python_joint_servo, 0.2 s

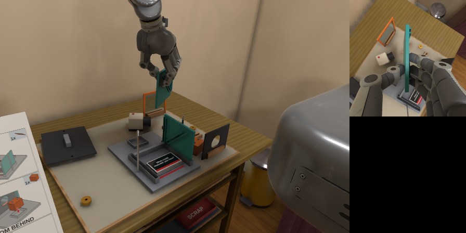R joints 38 60 57 97 117 -80 44, 688 -91 257, 19 -39 -90, -85 -53 5, 7, tips 0 -17 174, 30 8 177, 0 13 177, -30 8 177. Torso joints 976. Base. Camera 59 363 504, 69 -57 -45, -61 -79 7
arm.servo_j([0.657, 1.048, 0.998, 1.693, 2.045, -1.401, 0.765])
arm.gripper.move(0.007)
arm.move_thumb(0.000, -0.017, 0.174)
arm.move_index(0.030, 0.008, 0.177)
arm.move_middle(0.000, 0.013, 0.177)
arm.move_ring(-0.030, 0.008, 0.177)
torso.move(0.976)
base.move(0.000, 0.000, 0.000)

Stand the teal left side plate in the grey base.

arm.servo_j([0.729, 0.986, 1.070, 1.906, 1.945, -1.322, 0.681])
arm.gripper.move(0.000)
arm.move_thumb(0.000, 0.008, 0.162)
arm.move_index(0.030, -0.005, 0.171)
arm.move_middle(0.000, -0.001, 0.172)
arm.move_ring(-0.030, -0.004, 0.171)
